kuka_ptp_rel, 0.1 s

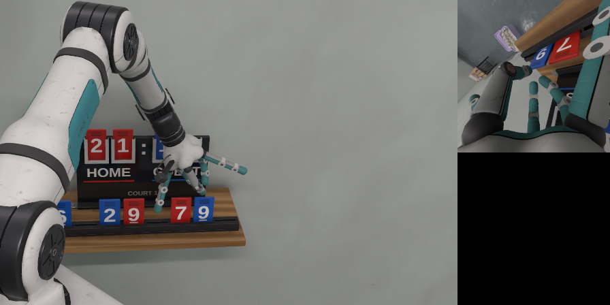R joints -26 56 77 -40 42 9, 729 202 132, 36 -30 -88, 69 72 4, 20, tips 0 -18 147, 113 -37 129, 11 14 147, -11 14 147, -113 -37 129. Torso joints 789. Base. Camera -264 -520 892, 74 48 -47, 58 -81 9

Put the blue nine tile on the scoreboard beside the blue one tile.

PTP_REL {A1 0.03, A2 0.35, A3 -0.35, A4 0.00, A5 -0.01, A6 -0.03}
GRIP(19.7)
